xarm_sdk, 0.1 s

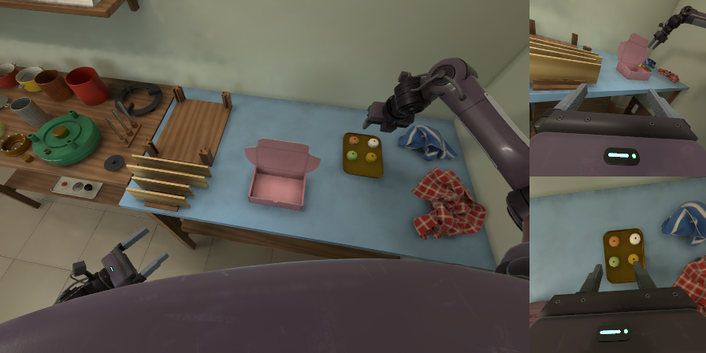R 589 -416 190, 37 -11 -92, -29 -96 0, 56. L 320 289 88, 65 -76 -7, -72 -64 26, 110. Base. Camera 120 -7 761, 49 -5 -87, -11 -99 0
right.set_servo_cartesian([588.6, -416.4, 190.0, 179.9, -22.7, -16.8])
right.set_gripper_position(431)
left.set_servo_cartesian([320.0, 289.0, 87.8, 105.0, -74.3, 25.9])
left.set_gripper_position(850)
base.move(0.0, 0.0, 0.0)

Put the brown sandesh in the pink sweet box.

right.set_servo_cartesian([588.6, -417.3, 170.6, 179.9, -22.7, -16.8])
left.set_servo_cartesian([319.8, 288.2, 68.6, 105.0, -74.3, 25.9])
base.move(0.2, 0.0, 0.0)
